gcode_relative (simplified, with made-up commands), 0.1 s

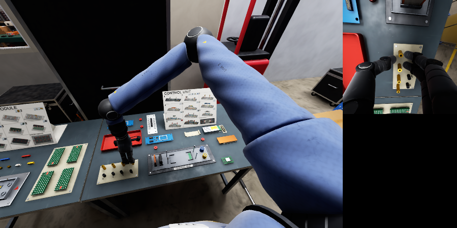R 549 145 86, -7 -1 -100, -100 1 7, 17, tips 0 -21 177, 15 19 178, -15 19 178. Base. Head -12 43. Camera 138 -19 779, 71 -15 -68, -20 -98 0

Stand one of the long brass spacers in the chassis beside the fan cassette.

G91 G1 X-0.5 Y0.4 Z-8.4 A0.0 B0.0 C0.0 S17.7
